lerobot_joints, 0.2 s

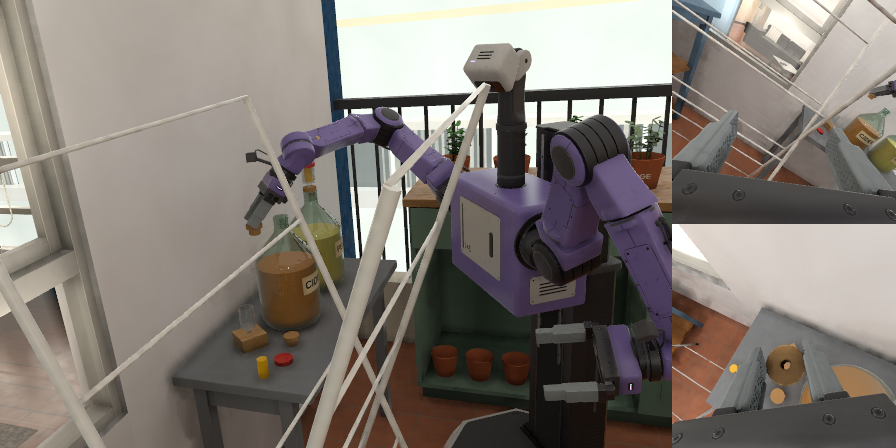R joints 147 47 45 100 81 64 25, 621 -256 334, 65 3 -76, 5 -100 0, 41. L joints 164 25 -89 130 120 -136 90, 247 470 254, 89 -44 -12, -37 -84 39, 94. Torso joints 529. Base. Camera 713 1194 780, -20 -93 -32, -97 23 -9
{"right_j1.pos": 147.1, "right_j2.pos": 47.1, "right_j3.pos": 45.0, "right_j4.pos": 99.7, "right_j5.pos": 81.3, "right_j6.pos": 64.5, "right_j7.pos": 25.5, "right_grip.pos": 43, "left_j1.pos": 163.6, "left_j2.pos": 25.5, "left_j3.pos": -89.1, "left_j4.pos": 130.2, "left_j5.pos": 120.4, "left_j6.pos": -136.5, "left_j7.pos": 90.0, "left_grip.pos": 100, "t1.pos": 528.6, "forward.pos": 0.0, "left.pos": 0.0, "turn_left.pos": 0.0}

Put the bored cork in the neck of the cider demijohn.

{"right_j1.pos": 157.2, "right_j2.pos": 57.1, "right_j3.pos": 43.7, "right_j4.pos": 105.6, "right_j5.pos": 82.9, "right_j6.pos": 72.6, "right_j7.pos": 12.7, "right_grip.pos": 33, "left_j1.pos": 163.6, "left_j2.pos": 25.3, "left_j3.pos": -89.2, "left_j4.pos": 130.3, "left_j5.pos": 120.4, "left_j6.pos": -136.5, "left_j7.pos": 90.0, "left_grip.pos": 100, "t1.pos": 528.3, "forward.pos": 0.3, "left.pos": 0.0, "turn_left.pos": 0.0}
